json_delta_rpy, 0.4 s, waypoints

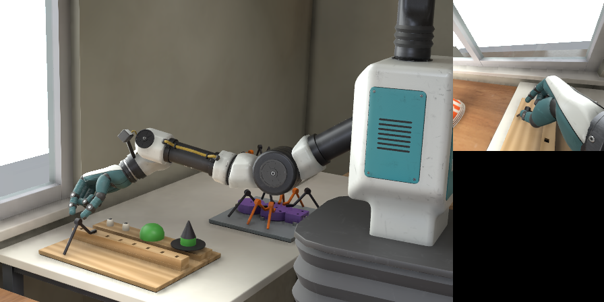R 715 -12 103, 8 70 -71, 99 -11 0, 9, tips 15 30 125, 15 64 125, 6 44 75, -10 40 66, -21 39 60. Base. Camera -298 1294 663, 43 -87 -24, -89 -45 3

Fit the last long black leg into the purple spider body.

{"arm": {"position": {"x": 0.0, "y": -0.7, "z": -17.7}, "thumb": {"thumb_x": 0.7, "thumb_y": 0.3, "thumb_z": -0.6}, "index": {"index_x": -0.2, "index_y": 0.4, "index_z": 0.0}, "middle": {"middle_x": 0.0, "middle_y": -0.1, "middle_z": 0.0}, "ring": {"ring_x": -0.1, "ring_y": 0.1, "ring_z": 0.1}, "little": {"little_x": 0.3, "little_y": -0.1, "little_z": 0.0}}, "base": {"forward": -0.5, "left": 0.9, "turn_left": 0.0}}
